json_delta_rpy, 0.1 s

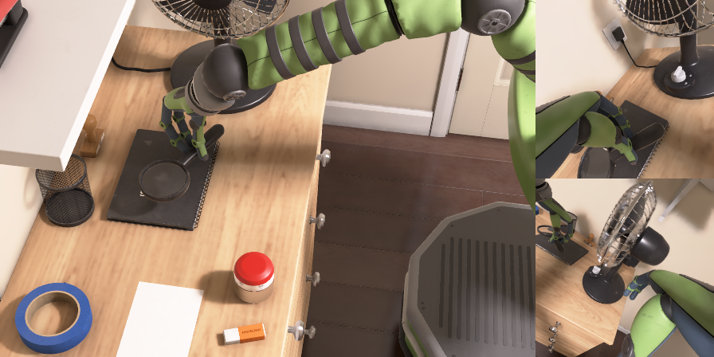R 520 21 209, 0 0 -100, 100 0 0, 118, tips 15 -28 141, 23 110 144, 6 110 144. L 746 345 76, -6 3 -100, -88 48 6, 15, tips 15 -26 147, 23 -57 144, 6 -56 144. Camera 468 1358 1168, 10 -66 -75, -99 -16 1

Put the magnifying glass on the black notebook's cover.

{"left": {"position": {"x": 8.7, "y": -2.3, "z": -3.4}, "rotation": {"roll": 0.0, "pitch": 0.4, "yaw": 4.1}, "grip": 0.01}}
